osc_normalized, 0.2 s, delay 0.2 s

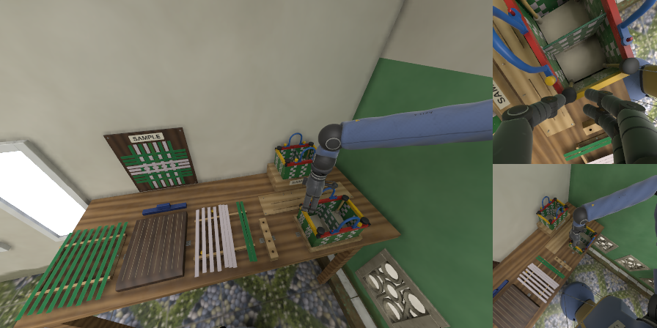R 625 -273 187, 1 0 -100, -96 28 -1, 32, tips 0 -28 177, 15 26 178, -15 26 178. Base. Camera 142 -4 830, 76 3 -65, 4 -100 0

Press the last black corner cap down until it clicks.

[-0.011, 0.001, -0.038, 0.000, 0.000, 0.000, 0.58, 0.000, 0.000, 0.000, 0.000, 0.000, 0.000, 0.000, 0.000, 0.000, 0.000, 0.000, 0.000]
